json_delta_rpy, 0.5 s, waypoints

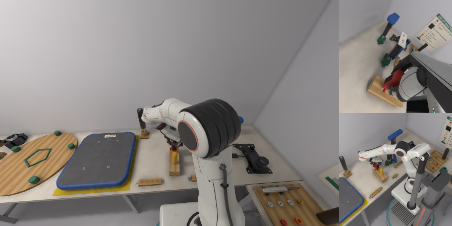R 507 85 924, -2 0 -100, -10 -99 0, 35, tips 20 38 176, 33 94 178, 9 95 177, -15 61 79, -31 60 72. Base. Camera 28 151 1565, 78 -5 -62, -7 -100 0

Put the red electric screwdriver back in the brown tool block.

{"arm": {"position": {"x": -0.6, "y": -0.4, "z": -6.6}, "rotation": {"roll": 0.2, "pitch": 0.0, "yaw": 0.1}, "grip": 0.15, "thumb": {"thumb_x": 2.0, "thumb_y": 22.0, "thumb_z": -6.0}, "index": {"index_x": -1.0, "index_y": -11.0, "index_z": -3.0}, "middle": {"middle_x": 0.0, "middle_y": -10.0, "middle_z": -4.0}, "ring": {"ring_x": -0.4, "ring_y": 0.5, "ring_z": -0.4}, "little": {"little_x": 0.7, "little_y": -0.1, "little_z": 0.0}}, "base": {"forward": -0.2, "left": 0.1, "turn_left": 0.0}}
